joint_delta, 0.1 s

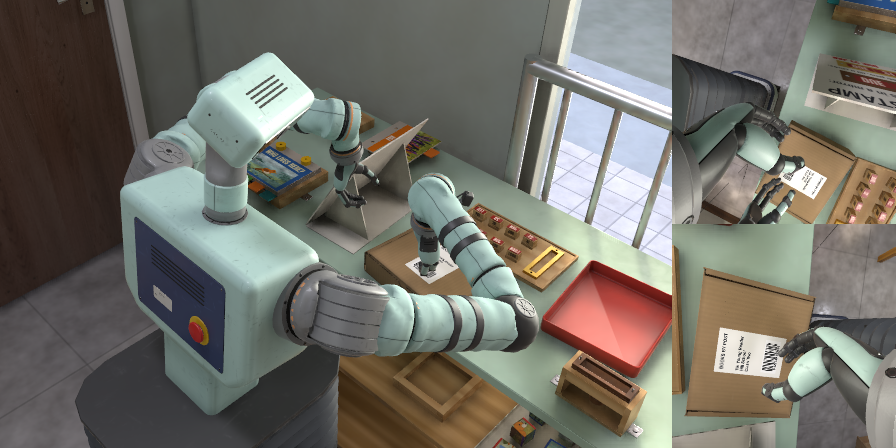R joints 64 38 -51 108 104 -116 -116, 489 -56 120, 50 54 -67, -47 -49 -74, 44, tips 13 11 104, 18 67 105, 4 68 106. L joints 78 49 -54 119 120 -121 -81, 465 90 210, 68 -31 -67, 60 -28 74, 35, tips 13 -16 105, 18 -63 106, 3 -63 105. Torso joints 227. Base. Camera -455 -746 1139, 54 55 -63, 71 -70 0

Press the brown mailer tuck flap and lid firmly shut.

R480461497464449515442501t500500500i500500500m500500500 L501500500500501500500500t500500500i499500500m500500500 B500500500
